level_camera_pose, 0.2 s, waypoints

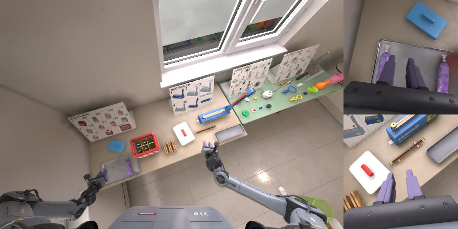R 261 867 107, 11 77 63, 99 0 -17, 26. L -518 966 -93, -17 83 54, 95 0 31, 26. Base. Head 0 69. Camera 1075, 0 93 36, 100 0 0
R565717277511577563599500483026 L371742227483583554595500531026 B500500500 E500500

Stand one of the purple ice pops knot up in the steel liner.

L364746223482579558595500531026
